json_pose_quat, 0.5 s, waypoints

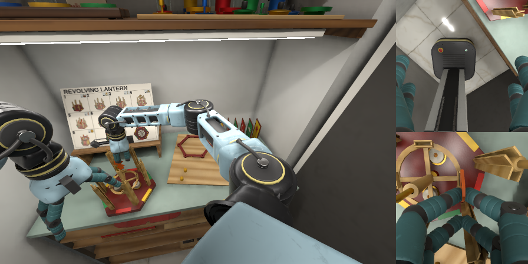R 592 -267 962, 13 9 -99, 82 -56 6, 0, tips 19 -5 130, 19 8 130, -19 5 130, -19 -5 130. L 404 -80 1114, 0 0 -100, 0 -100 0, 112, tips 19 66 131, 19 -66 131, -19 -66 131, -19 66 131. Base. Head -60 39. Camera 98 -76 1458, 39 -67 -63, -86 -50 0
{"right": {"position": [0.592, -0.267, 0.962], "rotation": [0.010, -0.881, -0.467, -0.078], "gripper": 0.000, "thumb": [0.019, -0.005, 0.130], "index": [0.019, 0.008, 0.130], "middle": [-0.019, 0.005, 0.130], "ring": [-0.019, -0.005, 0.130]}, "left": {"position": [0.404, -0.080, 1.114], "rotation": [0.001, -1.000, 0.000, 0.001], "gripper": 0.112, "thumb": [0.019, 0.066, 0.131], "index": [0.019, -0.066, 0.131], "middle": [-0.019, -0.066, 0.131], "ring": [-0.019, 0.066, 0.131]}, "base": [0.000, 0.000, 0.000], "head": [-1.044, 0.684]}

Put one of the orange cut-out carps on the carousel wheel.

{"right": {"position": [0.591, -0.267, 0.951], "rotation": [0.014, -0.881, -0.467, -0.079], "thumb": [0.019, 0.018, 0.117], "index": [0.019, -0.029, 0.101], "middle": [-0.019, -0.028, 0.104], "ring": [-0.019, 0.028, 0.104]}, "head": [-1.041, 0.685]}
